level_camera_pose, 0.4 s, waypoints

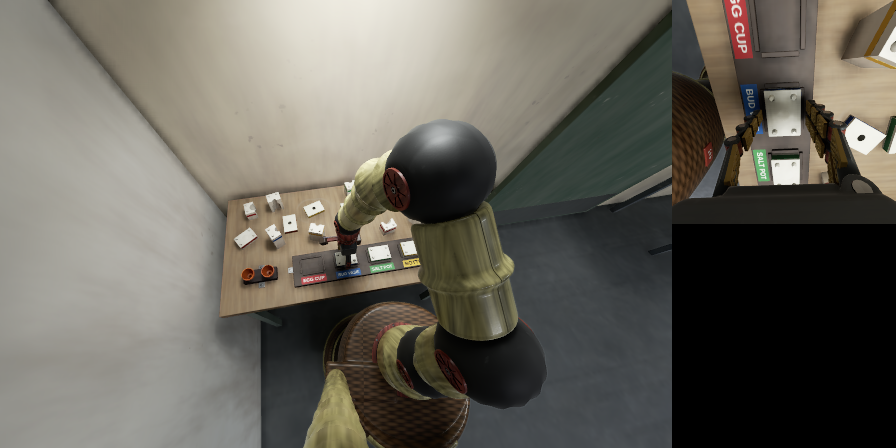R 39 841 327, 1 100 0, -17 0 99, 71. Camera 1722, 0 87 49, 100 0 0
R510710332501600500483500599071

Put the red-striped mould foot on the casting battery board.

R495695335501600501475500597071
